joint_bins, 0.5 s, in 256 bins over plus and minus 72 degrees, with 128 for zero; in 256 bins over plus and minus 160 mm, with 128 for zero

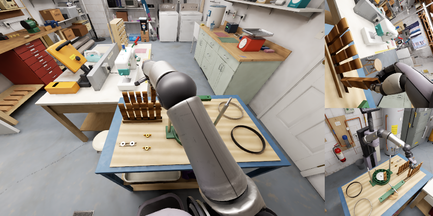R joints 126 -12 -6 57 -6 -34 7, 688 -119 1083, -1 -23 -97, 100 3 -2, 5, tips 12 30 106, 18 48 103, 4 48 106, -8 34 56. Torso joints 827. Base. Head -16 47. Camera 129 -21 1500, 65 -19 -74, -27 -96 0

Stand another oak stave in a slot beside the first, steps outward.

150 178 158 144 118 106 63 0 128 128 128 128 128 128 128 128 128 128 128 128 128 128 128 128 128 128
